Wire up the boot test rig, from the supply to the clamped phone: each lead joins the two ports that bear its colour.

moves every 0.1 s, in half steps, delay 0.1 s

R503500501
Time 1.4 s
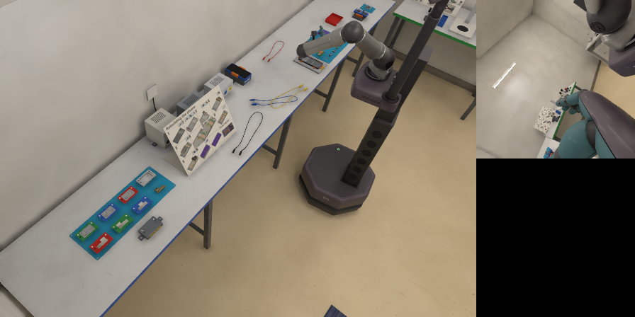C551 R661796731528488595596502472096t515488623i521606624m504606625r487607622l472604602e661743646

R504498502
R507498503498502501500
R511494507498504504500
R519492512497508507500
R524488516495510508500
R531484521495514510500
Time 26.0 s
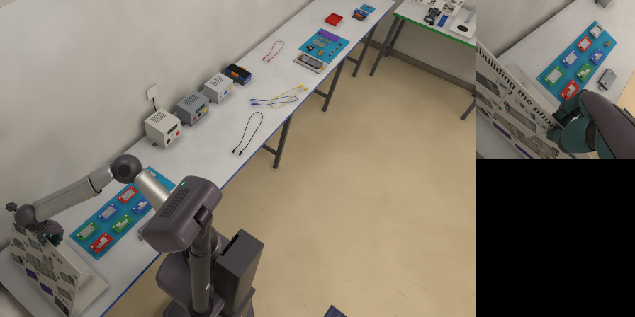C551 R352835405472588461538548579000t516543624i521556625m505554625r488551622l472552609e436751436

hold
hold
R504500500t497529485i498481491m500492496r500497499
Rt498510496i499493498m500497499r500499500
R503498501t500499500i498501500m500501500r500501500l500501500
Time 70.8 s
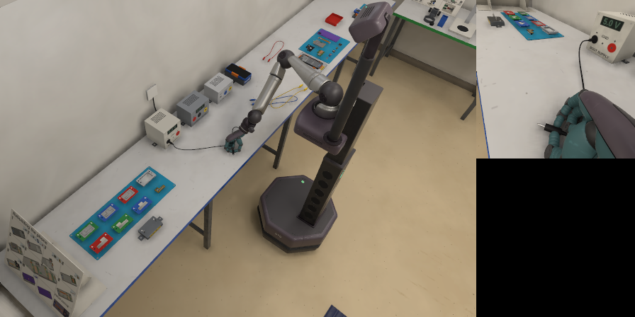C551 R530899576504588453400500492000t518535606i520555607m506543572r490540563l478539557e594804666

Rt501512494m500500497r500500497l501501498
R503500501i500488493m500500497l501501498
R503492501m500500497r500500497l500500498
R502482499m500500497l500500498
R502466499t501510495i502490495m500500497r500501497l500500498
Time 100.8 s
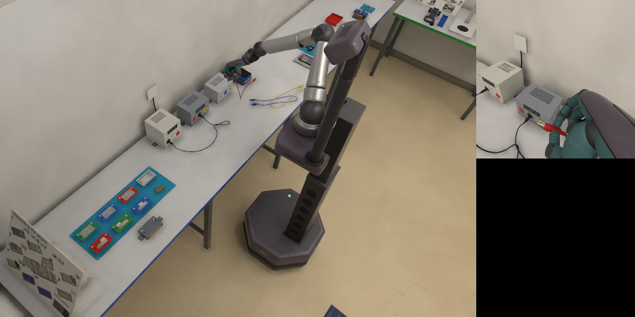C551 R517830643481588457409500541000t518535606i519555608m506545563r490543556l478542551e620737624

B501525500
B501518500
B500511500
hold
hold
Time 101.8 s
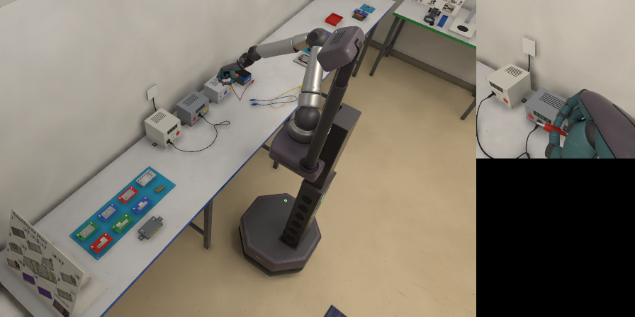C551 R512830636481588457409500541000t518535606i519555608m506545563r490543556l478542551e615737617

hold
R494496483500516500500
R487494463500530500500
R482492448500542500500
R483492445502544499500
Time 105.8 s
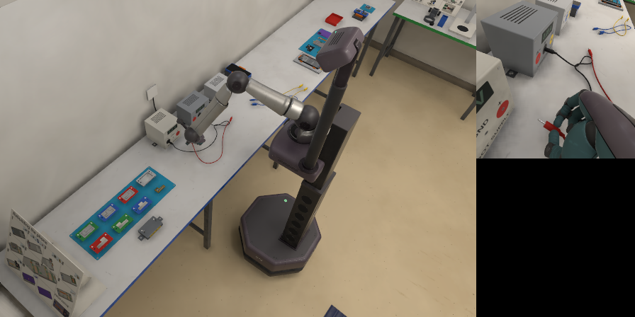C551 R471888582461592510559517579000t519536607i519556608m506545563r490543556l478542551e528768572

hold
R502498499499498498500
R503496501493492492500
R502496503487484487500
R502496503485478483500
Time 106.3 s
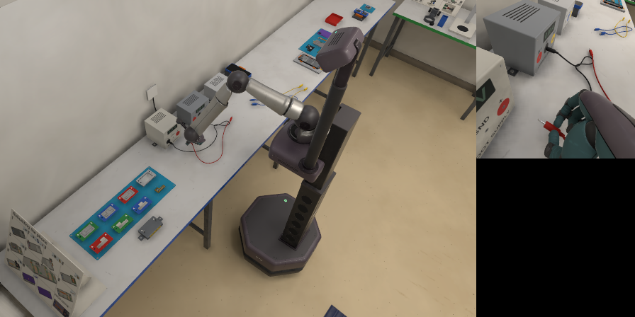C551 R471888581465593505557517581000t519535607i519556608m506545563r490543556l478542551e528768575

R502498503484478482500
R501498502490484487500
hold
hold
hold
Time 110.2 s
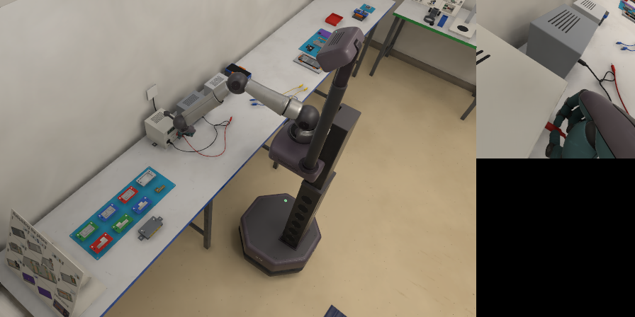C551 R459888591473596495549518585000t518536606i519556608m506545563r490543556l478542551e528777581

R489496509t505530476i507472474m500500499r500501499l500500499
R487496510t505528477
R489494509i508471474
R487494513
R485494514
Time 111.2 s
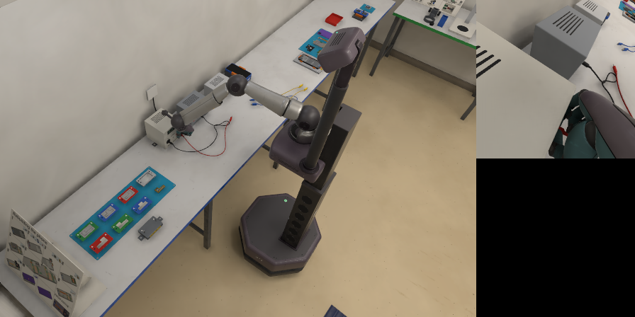C551 R456888592473596495550518585000t515539605i518558608m506545563r490543556l478542551e527780581

hold
hold
R484494512
R482492513
R484492512
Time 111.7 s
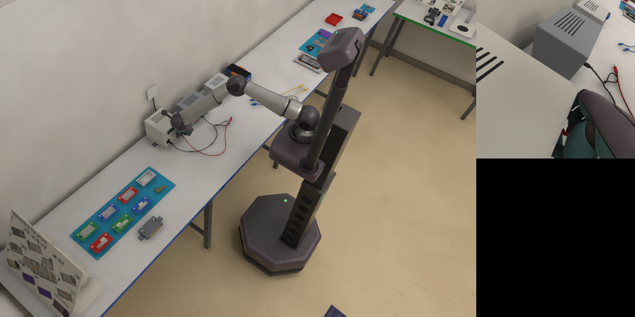C551 R455888592473596495550518585000t515539605i518558608m506545563r490543556l478542551e527781580

hold
hold
hold
R491494508
R494496506
R499496503
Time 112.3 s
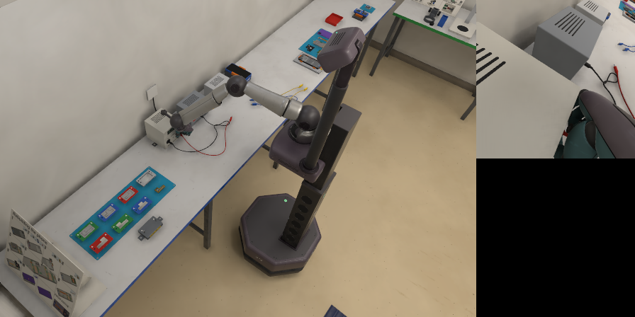C551 R455888592473596495550518585000t515539605i518558608m506545563r490543556l478542551e527781580

R503498501499500498500
R506498499
R508498498e500492493
R508498498e499494494
hold
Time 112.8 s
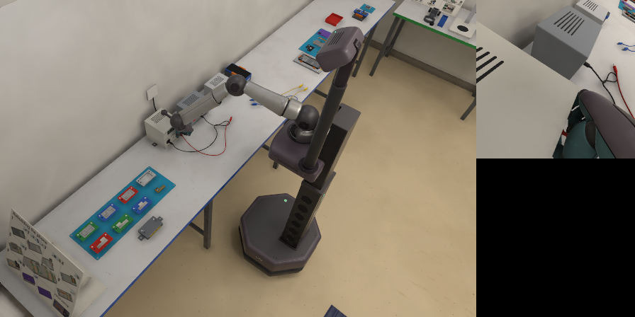C551 R456888592474596495550518584000t517539606i518557608m506545563r490543556l478542551e527779580

Rt505525480i507472478
Rt506527477i508471475
Rt505527477
R503498501
hold
hold
hold
R503498501
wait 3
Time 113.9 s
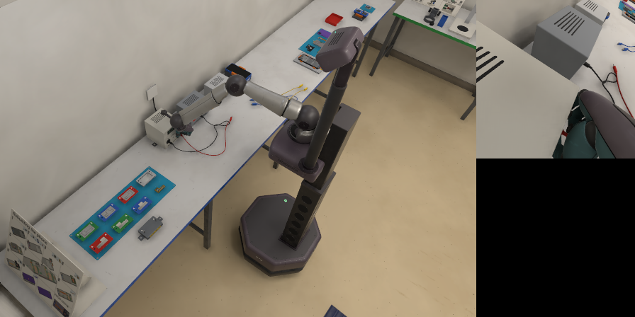C551 R456888592474596495550518584000t517539606i518557608m506545563r490543556l478542551e527780580

Rt505526479i507471476
Rt502514491i503484491
Rt500499500i500499500
Rt500498500i499502500
Rt500496500i499505500
Rt501492501i499508499m500499503r500498502l501499502
Rt501492501m500499507r500499504l500499503
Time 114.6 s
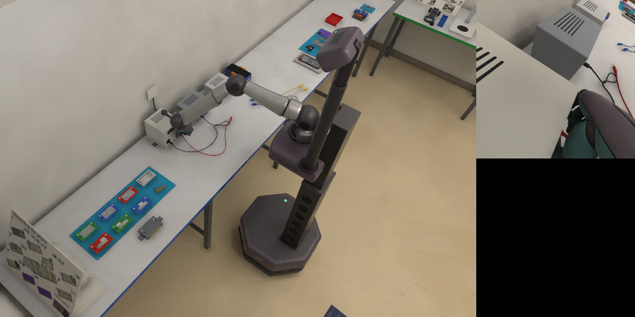C551 R456888592474596495550518584003t517535606i518561609m506545563r490543556l478542551e527780580

Rt501496500i500502499m500499508r500498507l501498506
Rm500500506
R507492500t500501500i500499500m500500505r500500503l500500503
R511484498r500500502l500500502
R515472498r500500502
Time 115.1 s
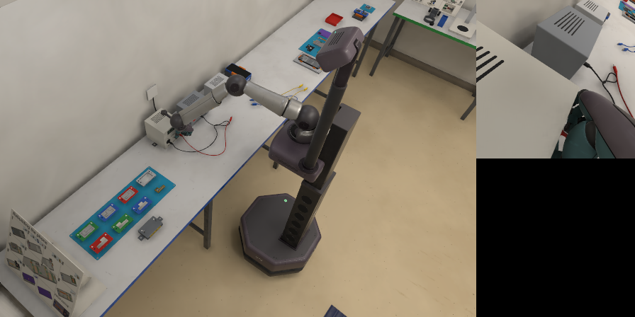C551 R456888592474596495550518584009t517530606i518565608m506543573r490541563l478540557e527778580

R518462499r500499503
R534460498501508502500r500500502l501500501
R555464497504522502500r500500501
R573468500508534502500
R584472507511540503500
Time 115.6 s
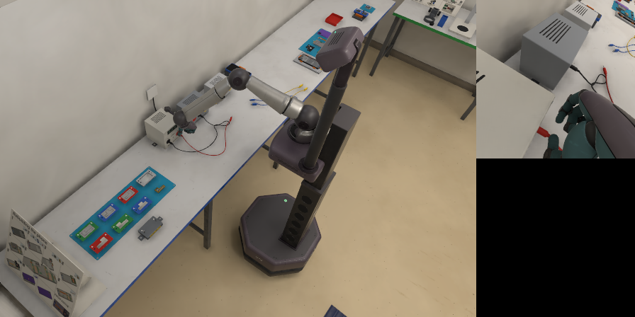C551 R463880591472596498557518580009t517530607i518565608m506543574r490541566l479539559e531768581

R588476517511542503500
R589480523511544503500
R589484530512544500500
R585488533512544500500
R584492538511544498500
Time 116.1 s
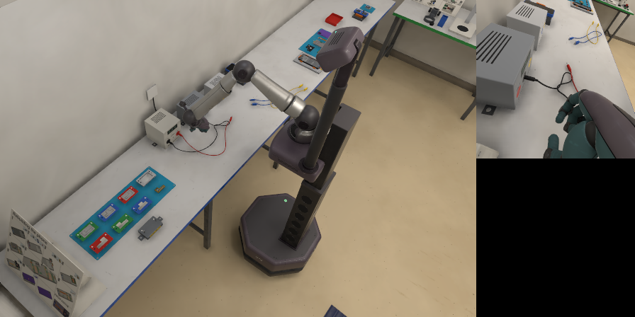C551 R483875597473595516580513559009t517530607i518565608m506543574r490541566l479539559e535759583

R582496542511544498500e512486512
R579500546511542498500
R576504548511542498500
R575508550510544497500
R574514553511544495500
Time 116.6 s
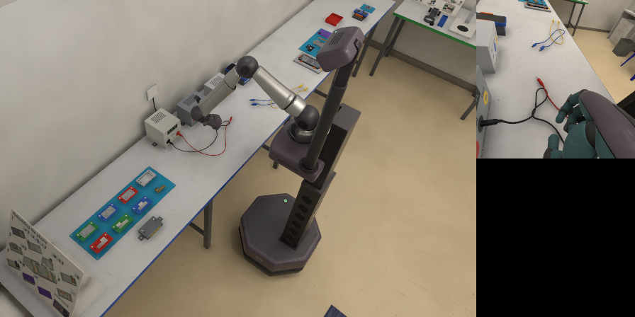C551 R502876608484593534596508526009t517530607i518565608m506543574r490541566l479539559e538757587

R571518555510544494500
R566524556510542494500
R564530555510542494500
R558536554509542495500
R551538549508538493500
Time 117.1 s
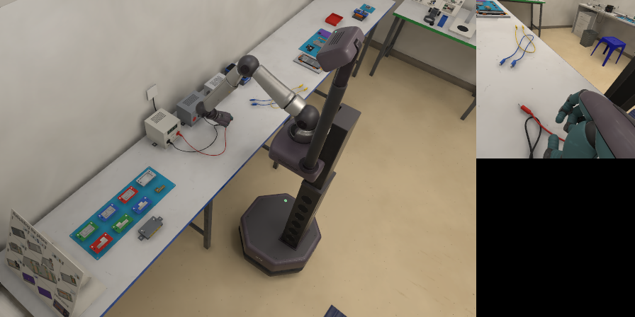C551 R518882621501590544600502493009t517530607i518565608m506543574r490541566l479539559e539764595

R541536541506534494500
R528526527504522495500
R514514515
hold
hold
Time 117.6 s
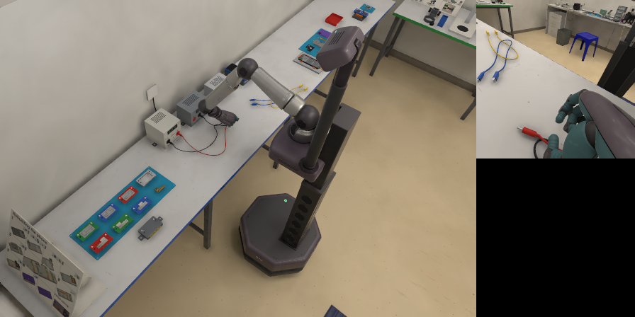C551 R523887627511588545597499477009t517530607i518565608m506543574r490541566l479539559e539771599

hold
hold
hold
R501500497
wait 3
R504498502
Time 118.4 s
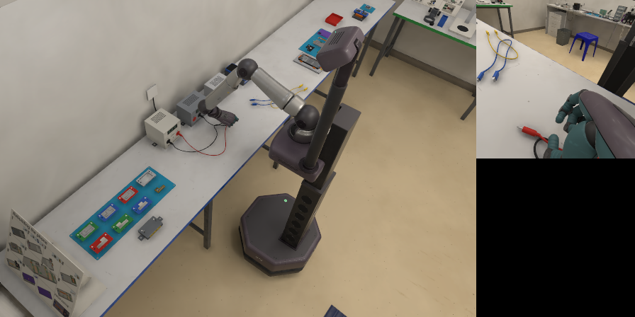C551 R523887627511588545597499477009t517530607i518565608m506543574r490541566l479539559e539771599

R506498513
R509498527
R512502539501502502500
R513508544
R512520542
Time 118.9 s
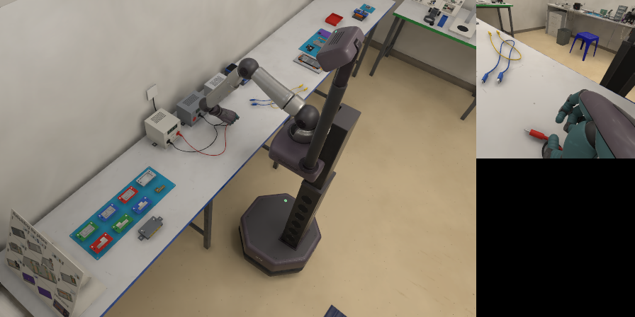C551 R525888633511588546597500476009t517530607i518565608m506543574r490541566l479539559e540772602

R509530534e498530508
R508538521
R503538510
R502534503501498502500
R503528501
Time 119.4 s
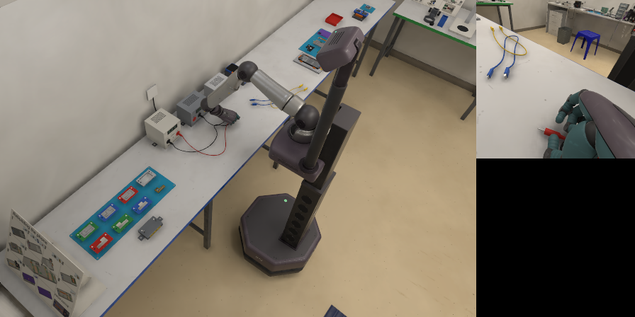C551 R526896638511588546597500476009t517530607i518565608m506543574r490541566l479539559e539779603

R502520499
R502514496500500500500
R501508497
hold
hold
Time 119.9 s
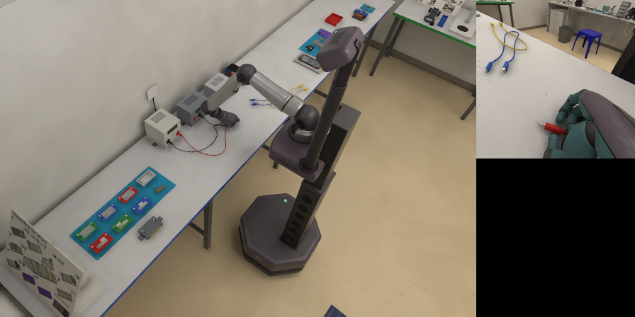C551 R526899637511588546597500477009t518530606i518565608m506543574r490541566l479539559e539782603

Rt500504500i501495500
hold
Rt500504500i501495500
Ri500495500
Ri500495500
Rt499502500i500495500
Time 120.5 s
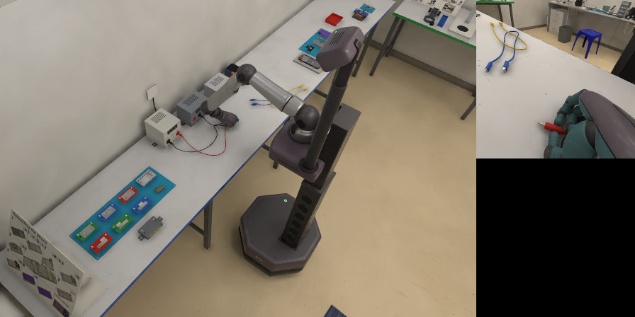C551 R525899637511588546597500477001t518534607i518558608m506543574r490541566l479539559e539782603

Rt500500499i501498499
Rt500505496i501495496m500500498r500500498l500500499
Rt501510494i502491494m500500497r500500497l500500497
Rt500507497i501494497m500500497r500500497l501500497
Rt500502499i500497499m500500497r500500497
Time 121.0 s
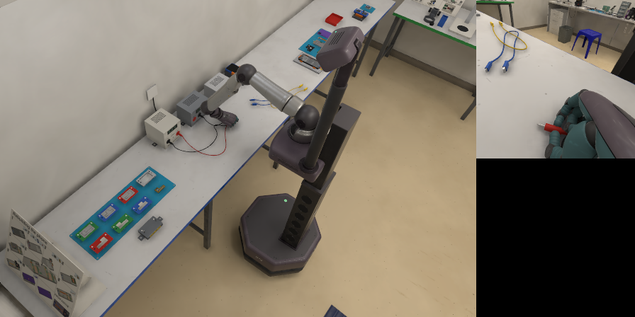C551 R525899637511588546597500477000t518535605i519556607m507543572r490541564l479539557e539782603

Rm500500497r500500497l501501498
R503498501t500504498i501495498m500500497l500500498
R503490501t500505498m500500497r500500497l500500498
R503480501
R503466501m500500497r500501497l500501498
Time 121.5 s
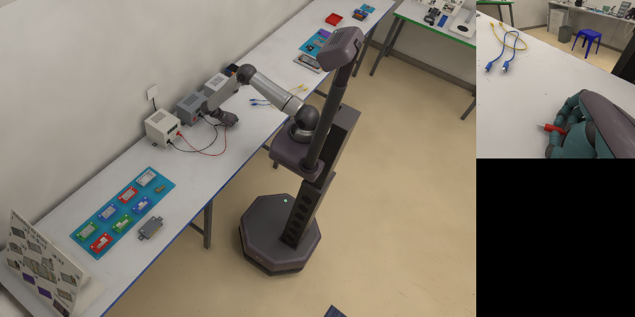C551 R526898637511588546597500477000t518535606i519555607m507543567r490540560l479540554e539781603

R503456501
R502450499
R502452499t501505498m500501498r500501498l500501499
R502468499
hold
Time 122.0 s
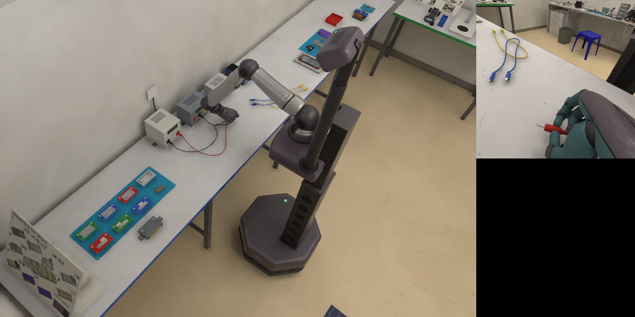C551 R526889637511588546597500477000t518535606i519555607m507544563r490542557l478541552e541773603

R503496501
hold
hold
R495486491501488502500
R486474481500474504500
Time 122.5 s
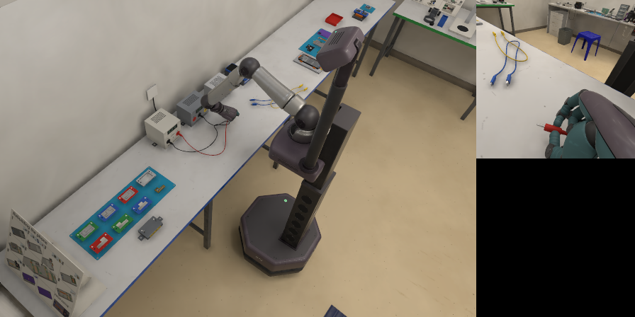C551 R525887637508588546598501481000t518535606i519555607m507544563r490542556l478542551e541771602

R476466468499464505500
R472468461499462505500
R469476456500460507500
R466484455500460507500
R466490455500460507500e488472458
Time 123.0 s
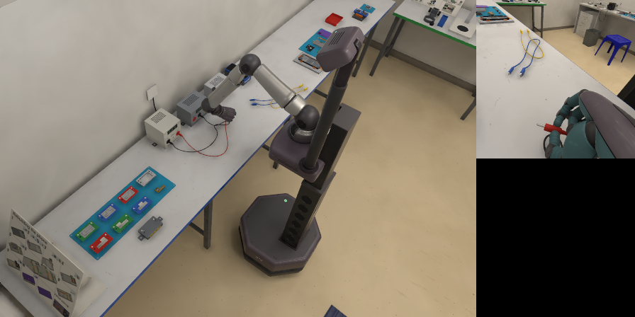C551 R518881629491588546600505508000t518535606i519555607m507544563r490542556l478542551e541761595

R464494456499460505500
R462496457499458505500
R462500457499458505500
R462504460497458507500
R461508463497460507500
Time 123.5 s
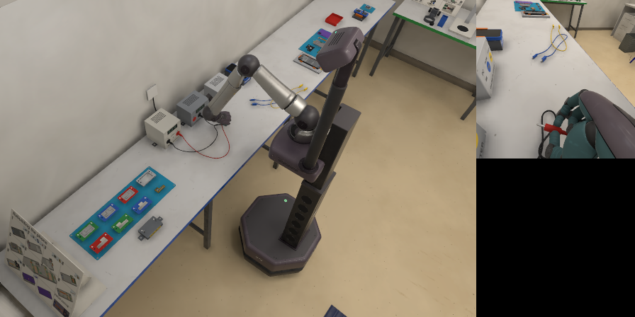C551 R508881619473588539591510540000t518535606i519555607m507544563r490542556l478542551e538757587

R459512467497460507500
R458516469496460505500
R455518476496460505500
R455522480496460505500
R456524489496462505500
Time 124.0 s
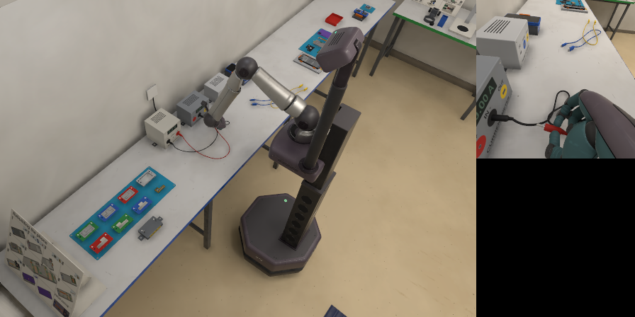C551 R497885612460588526574515566000t518535606i519555607m507544563r490542556l478542551e536758583

R462522495496466505500t501506498i501494497m500501500r499501500
R477512500498478504500t501505498
hold
R500500500
Ri501495498
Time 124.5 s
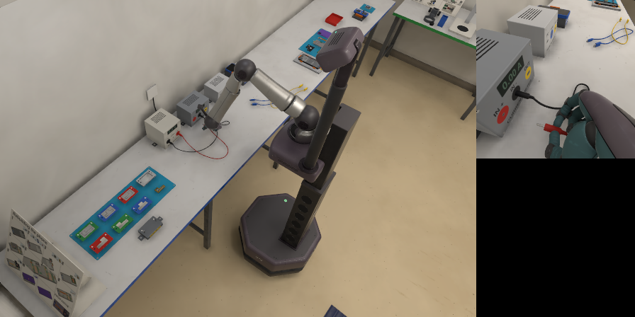C551 R491888610454587517562517576000t518535606i519555608m507545563r489543556l478542551e535759583

hold
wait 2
R504498502
hold
R504498502
hold
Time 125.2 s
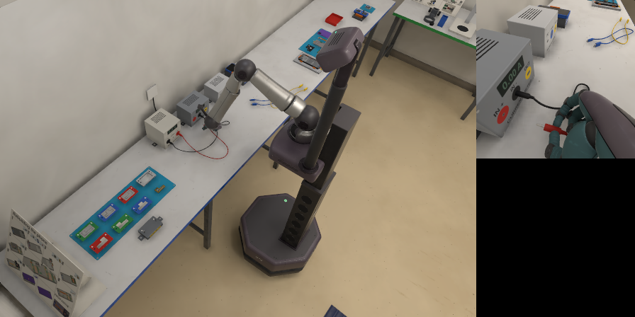C551 R491888611454587518562517576000t518535606i519555608m507545563r489543556l478542551e535759583

hold
R494498509499500498500
R482498516
R472498524
R470500523
R470498523497500499500
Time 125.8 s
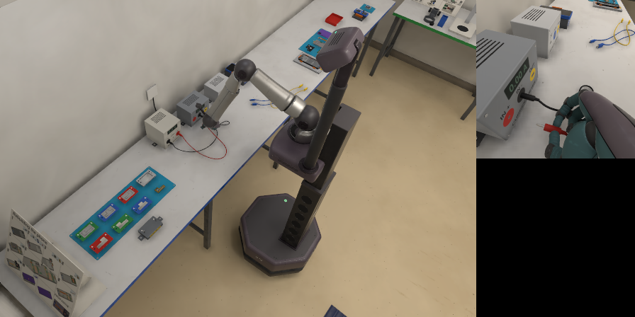C551 R488888614455588517563517576000t518535606i519555608m507545563r489543556l478542551e535761585

R472498519
R476498519
R482498516500498500500t500506498i500494497
R488498512
R491498508
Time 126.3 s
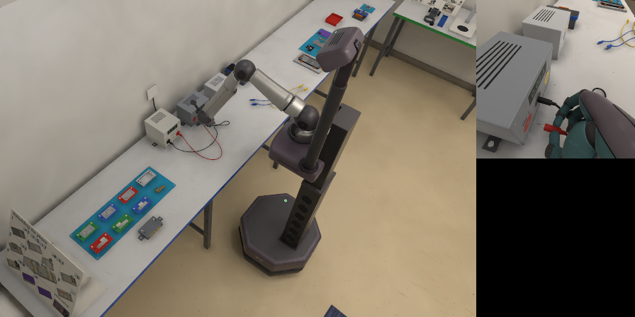C551 R481888618456588516562517576000t518535606i519555608m507545563r489543556l478542551e535764587

R492500507
R492500507
R495498508
R495498508
R494498506
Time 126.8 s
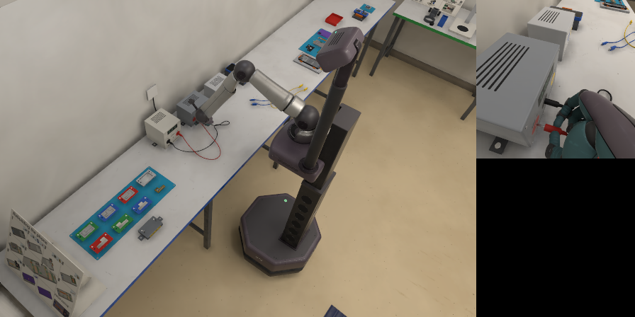C551 R479888619456588516562517576000t518535606i519555608m507545563r489543556l478542551e535765588

R494498506
hold
Rt501508496i501493496
Rt502509495i502491495
Rt502510495i502490495
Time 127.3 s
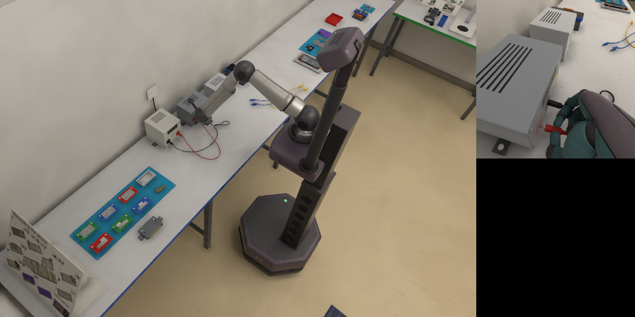C551 R479888620456588516562517576000t517535606i519555608m507545563r489543556l478542551e535766588

Rt502511494i502489494
R499498503t503515492i503486491
R496498505t504524483i504478482m500499501r500500501
R494498506t506530477i505473475
R492498507t507530477i507473475r500501500
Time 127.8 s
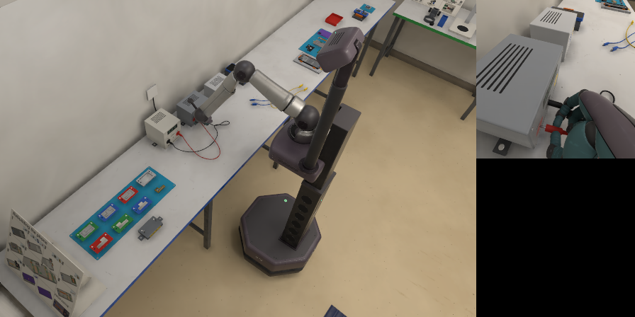C551 R478888620456588516562517576000t516536606i519555608m507545563r490543557l478542551e535766589

R492498507m500501499
R492496510i508472474r500500499
R490496511r500500499
R487496513
R485496514
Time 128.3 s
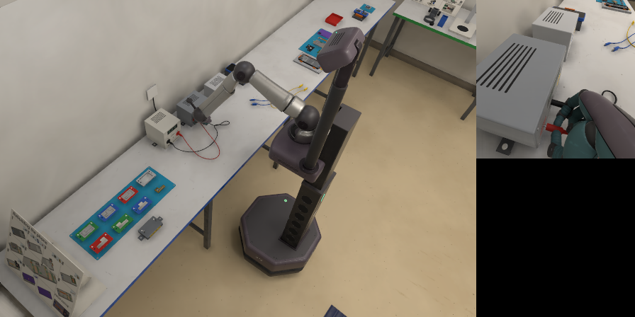C551 R477888620456588516562517576000t515537606i518556608m507545563r490543556l478542551e534767589

R483496515
R484496517
R489496513
hold
hold
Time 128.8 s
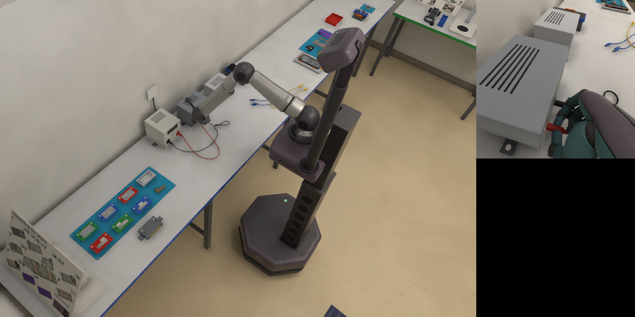C551 R476888621456589516563517576000t515538605i518557608m507545563r490543556l478542551e534768589

R492496510
R495498508
R500498504500500500500
R504498502
R506498499
R508498498
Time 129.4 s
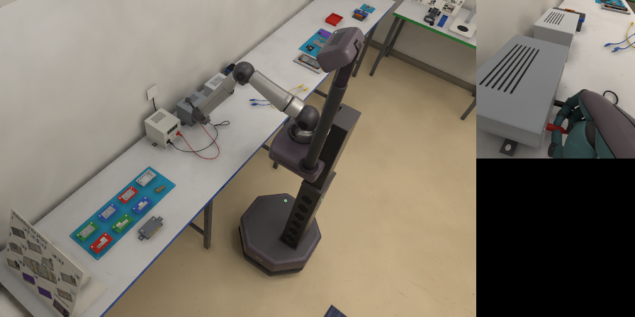C551 R476888621457589516563517576000t516538606i518556608m507545563r490543556l478542551e534768589

R508498498
hold
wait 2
R503498501
hold
hold
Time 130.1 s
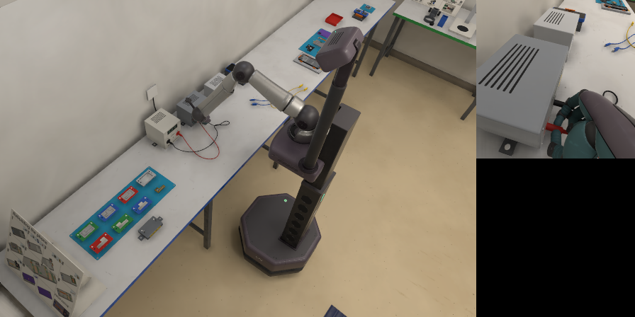C551 R476888621457589516563517576000t516538606i518556608m507545563r490543556l478542551e534767589

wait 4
Rt506528476i508471474
Rt504522484i505477483
Rt501507496i501492496
Rt500499500i500501500
Rt500497500i500503500
Rt500495500i499506500m500500501r500500501
Rt501492501i499508499m500499505r500500503l500498504
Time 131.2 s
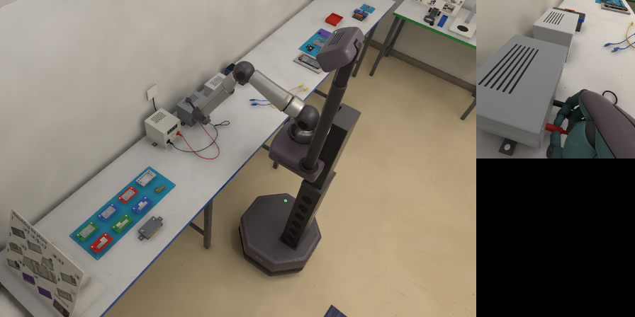C551 R476888621457589516563517576005t516533606i518560608m507545563r490543557l478541551e534767589

Rt501495500i499508499m500499506r500498506l500499503
Ri499507500m500500506r500499503l501499506
R507498503i499506501m500500506r500497504l501499504
R513492502i499506501m500499505r500498504l501499504
R521482499l500500502
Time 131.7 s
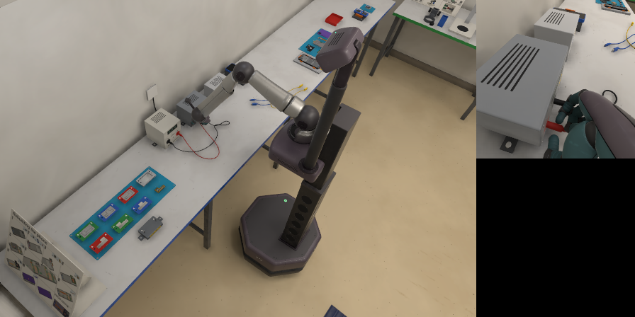C551 R476887620457589516563517576010t517529606i518565607m507544573r490540564l479539559e534767588

R526472496l500500501
R530464491500498500500i499502501r500501501
R539458479502488496500i500498501
R552452466505476492500i500496500
R565448456508466490500
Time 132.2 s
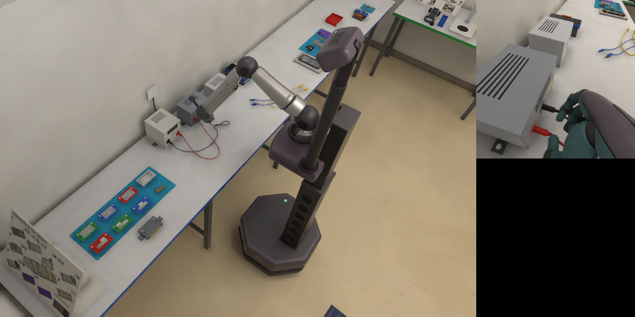C551 R483880617458589515558514580011t517529606i517566608m507543574r490540566l478539559e538756587

R573444451513462490500i500498500
R576446447513462490500t500501500i500499500
R572450449513464490500
R561458458509468492500
R549468468509474495500
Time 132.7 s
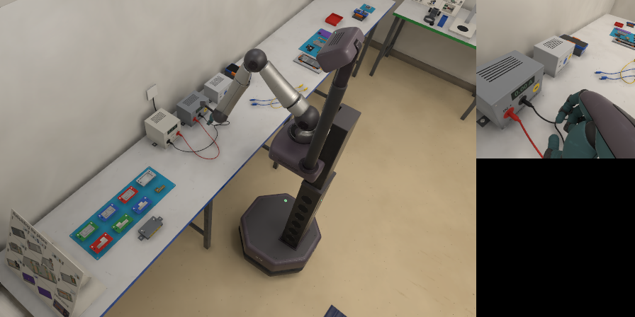C551 R500867604461591511531502595009t517530606i518564608m507543574r490540566l478539559e545740578

R529480482
hold
hold
hold
hold
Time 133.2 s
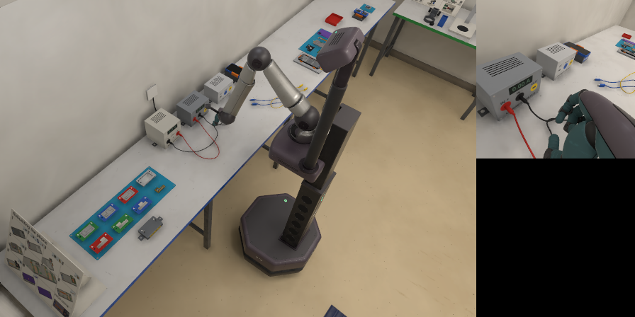C551 R502866603461591511527500596009t517530606i518564608m507543574r490540566l478539559e547738576

Rt501496505i499505507m499500506
Rt501484515i499517515m498505524
Rt499470517i501531515m498530544
Rt499466510i505532507m501554542
Rt499475502i504516502m503552524
Rt498487499i505508499m501534505
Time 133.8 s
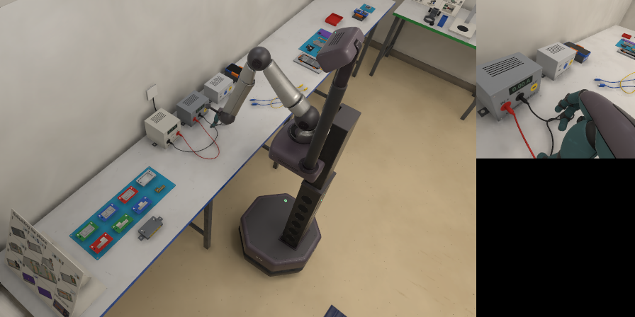C551 R502866603461591511527500596081t517496624i520601625m506583624r490540566l478539559e547738576

Rm500515500
hold
hold
hold
B500495500
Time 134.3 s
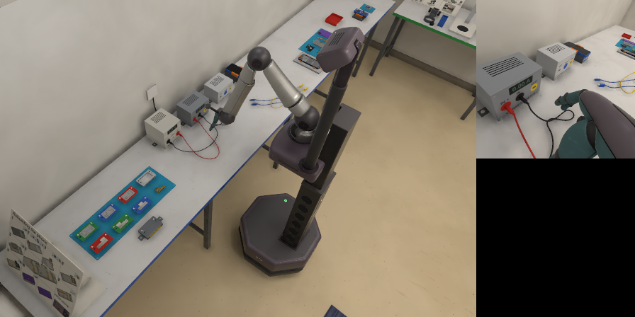C551 R502866603461591511527500596096t515488623i524606624m506606625r490540566l478539559e547738576

B500488500
B499479500
B499471500
B499463500
B499456500
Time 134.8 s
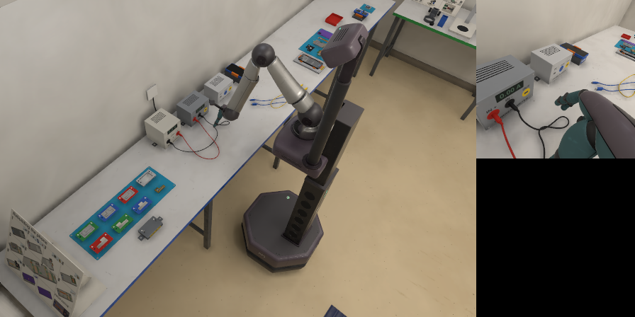C551 R511866615461591511527500596096t515488623i524606624m506606625r490540566l478539559e555737586

B498450500
B498445501
B498441501
B498437500
B498433500
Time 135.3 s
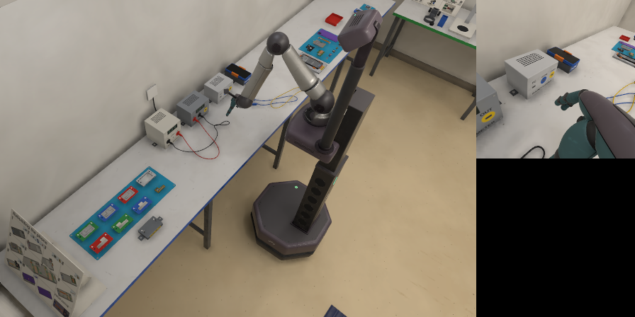C551 R528866637461591511527500596096t515488623i524606624m506606625r490540566l478539559e573737611

B498431500
B498430500
B498430500
B498430501
B498432501
